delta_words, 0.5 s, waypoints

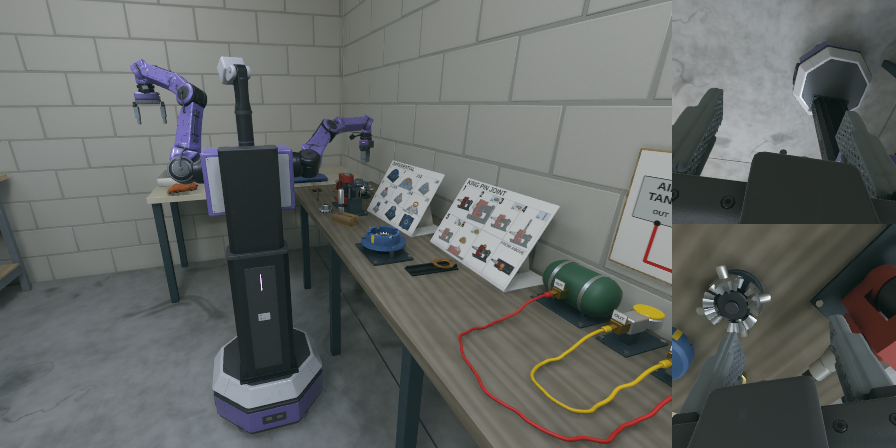R 166 315 1943, 0 100 -1, -34 -1 -94, 70. L -832 71 1583, 0 100 0, 96 0 27, 94. Base. Camera 556, 0 34 94, 100 1 0

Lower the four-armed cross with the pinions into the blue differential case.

R left 1 down 2 away 3 tipaway 0 L left 1 down 1 away 4 tipaway 0 B590500498
